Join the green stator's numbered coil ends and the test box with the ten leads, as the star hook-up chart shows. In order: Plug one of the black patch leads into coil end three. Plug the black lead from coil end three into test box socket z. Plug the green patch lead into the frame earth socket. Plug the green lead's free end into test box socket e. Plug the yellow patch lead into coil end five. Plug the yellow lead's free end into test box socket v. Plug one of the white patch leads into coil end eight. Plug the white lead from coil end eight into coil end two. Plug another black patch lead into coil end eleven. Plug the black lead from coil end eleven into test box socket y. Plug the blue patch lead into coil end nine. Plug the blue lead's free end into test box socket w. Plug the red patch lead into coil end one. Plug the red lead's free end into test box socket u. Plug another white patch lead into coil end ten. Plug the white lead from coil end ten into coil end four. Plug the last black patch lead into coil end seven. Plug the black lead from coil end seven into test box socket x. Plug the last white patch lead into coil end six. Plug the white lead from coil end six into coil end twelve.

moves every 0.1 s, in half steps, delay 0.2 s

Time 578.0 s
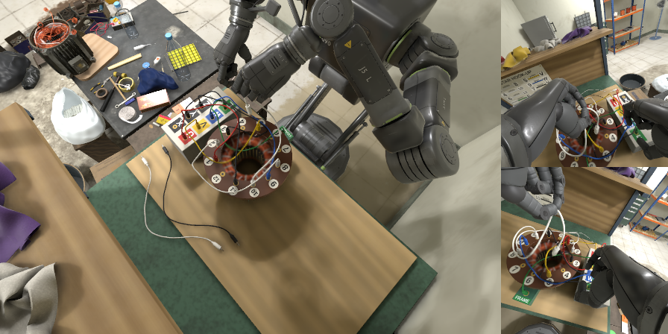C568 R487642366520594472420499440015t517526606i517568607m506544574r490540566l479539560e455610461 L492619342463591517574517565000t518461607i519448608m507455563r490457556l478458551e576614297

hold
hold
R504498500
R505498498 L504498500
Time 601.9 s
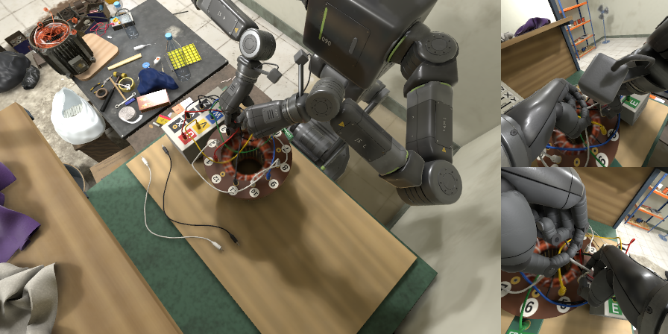C568 R488665346517596476414502449001t517534608i518555610m507546562r490544555l478542550e456613436 L495648339474591531595518527000t518461607i519448608m507455563r490457556l478458551e593638290

R504504502t504526482i506476480
R505510503t505528479i507474477
R505516503t505530477i507473475
R505522503
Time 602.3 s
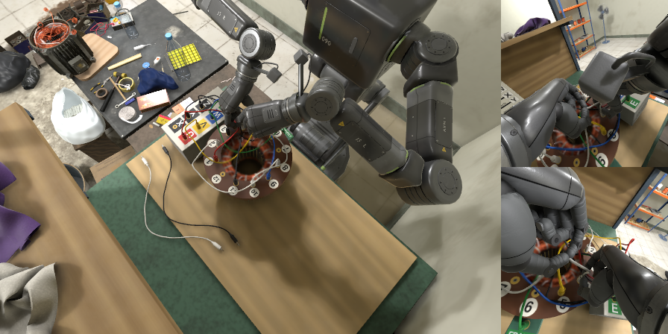C568 R487665347517595475414502449001t517535608i518555610m507546562r490544556l478542551e456613437 L495648339474591531595518527000t518461607i519448608m507455563r490457556l478458551e593638290

R505524503
hold
hold
hold
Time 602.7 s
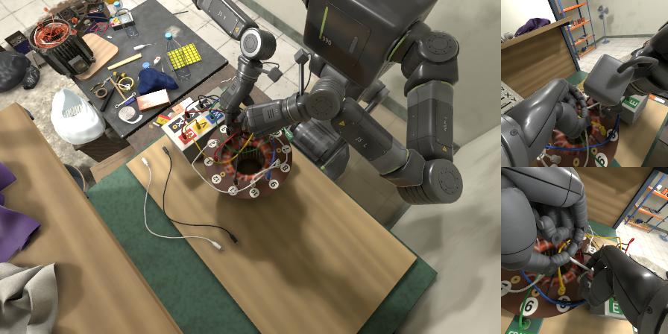C568 R488665347517595474414501449000t517535608i518556609m507546562r490544556l478542551e456614437 L495648339474591531595518527000t518461607i519448608m507455563r490457556l478458551e593638290

hold
R502510501
R500502500t504524483i505476482m500499503r500499502l500499501
R500500500t502510493i502492493m500498507r500498506l501499503
R500500500t501494499i499509498m500499507r500498506l501497506
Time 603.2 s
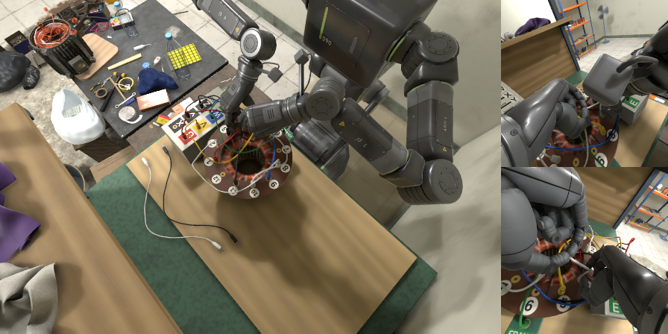C568 R488665347517595475414502449000t517536608i518556609m507545562r490544556l478542551e456614437 L495648339474591531595518527000t518461607i519448608m507455563r490457556l478458551e593638290

Rt501490500i499512498m500499508r500498507l501499505
Rt501488501i498514499m499500506l500499503
Rt500494500i498511500r500499503l500500502
Rr500500502l500500502
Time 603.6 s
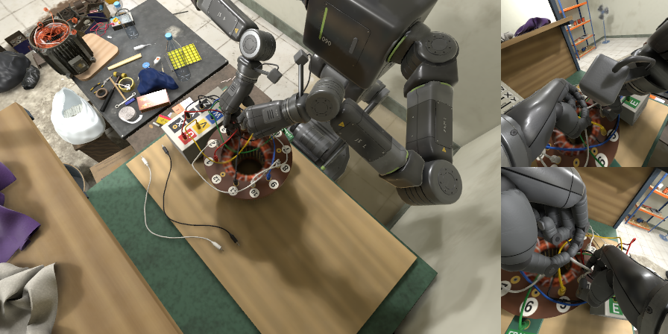C568 R488665346517595476414502449009t518529607i518564607m507543571r490541563l479539556e456614436 L495648339474591531595518527000t518461607i519448608m507455563r490457556l478458551e593638290

Ri499506501m500500501
Rt500501500r500500501l500500502
hold
R495496504500500500500i499504502
R489490517497494501500
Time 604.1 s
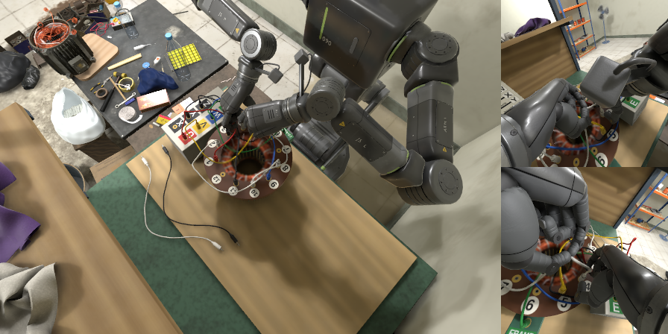C568 R488665346517595476414502448015t518526607i517569606m506543574r490540566l478539559e456614436 L495648339474591531595518527000t518461607i519448608m507455563r490457556l478458551e593638290

R482482531494488499500i499503502
R477476540492484498500
R480476542492484498500i500497500
R490484528i501496499
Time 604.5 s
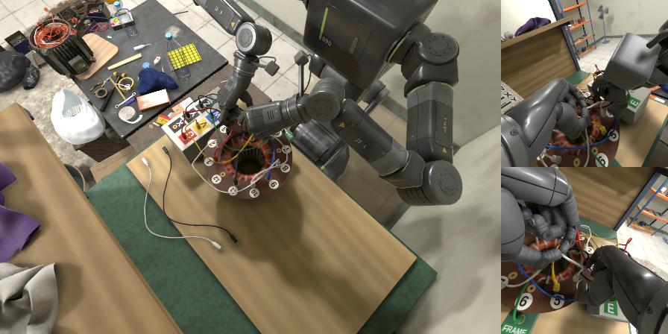C568 R485662351519595474418501443017t518526607i516572609m506543574r490540566l478539560e454614446 L495648339474591532595517527000t518461607i519448608m507455563r490457556l478458551e593638290

Ri501496499
hold
hold
hold
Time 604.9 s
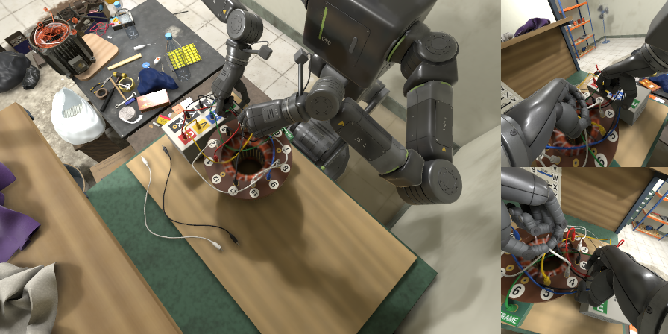C568 R484660354521594472420500439015t518526607i517568608m506543574r490540566l478539560e454615452 L495648339474591531595518527000t518461607i519448608m507455563r490457556l478458551e593638290

hold
R501498503
R501500503
hold
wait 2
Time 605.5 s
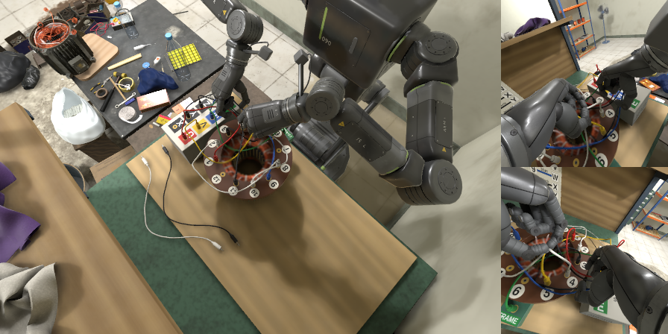C568 R484661354520594473420500439014t518526607i517568608m506543574r490540566l478539560e454615452 L495648339474591531595518527000t518461607i519448608m507455563r490457556l478458551e593638290

R501476512 L493504492
R498450521 L484510483
R498426530e507462538 L478514477
R497418532 L482512479i504516488
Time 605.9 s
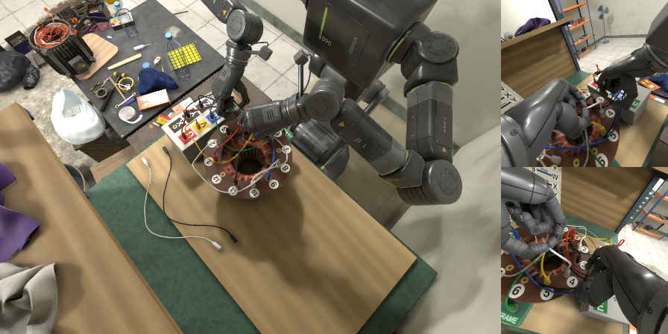C568 R484660355521594473420500439014t518526607i517568608m506543574r490540566l478539560e454615452 L495648338474591531595518527000t518461607i519448608m507455563r490457556l478458551e593639290

R498424530500498500500 L489508487t501489492i502509492m500500502r500501502l500500501
R498440526 Lt500502498i500495498m500500504r500502506l500501503
R502466514 L500498500500500500500t499512500i498485499m499500508l501502507
L502498501t499514500i497484500r500501508
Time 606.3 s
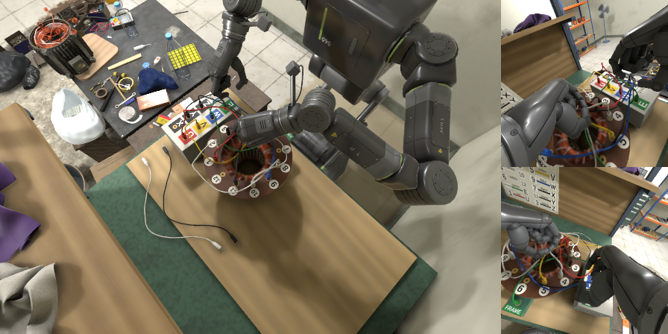C568 R482645361520594473421500439014t518526607i517568608m506543574r490540566l478539560e456608460 L491651334474591532595517527000t518461607i519448608m507455563r490457556l478458551e592640291

R502498501 Lm500500506
L503496499500502500500i499496501m500500502r500501503l500500502
L506480489500514500500t500501500m500500502r500500501
L509462478500524500500i500501500m500501502l500500501
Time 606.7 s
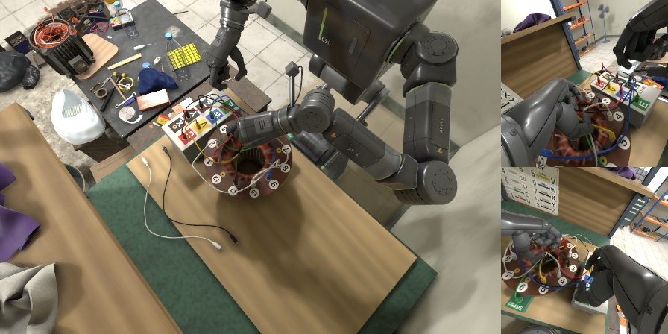C568 R482641363521594473421500439014t518526607i517568608m506543574r490540566l478539560e456607461 L491651334475591532595517527014t517473606i517432607m506455571r490460565l479461558e592640291

L517442468500528500500
L522430466500528500500
L523430469499522502500
L521442477500514500500
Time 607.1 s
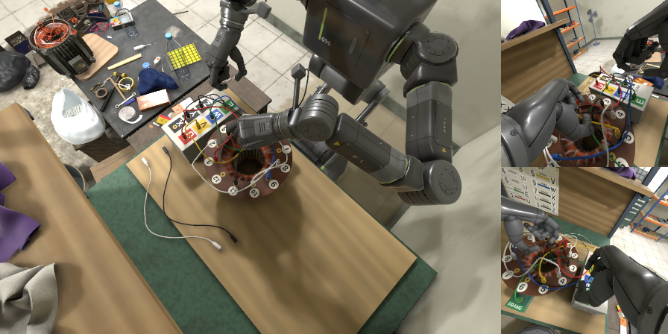C568 R482641363521594473421500439014t518526607i517568608m506543574r490540566l478539560e456607461 L492645330479591535598517514015t517474606i517432608m506456574r490460566l479461559e593638290

L513466489500506500500
hold
hold
hold
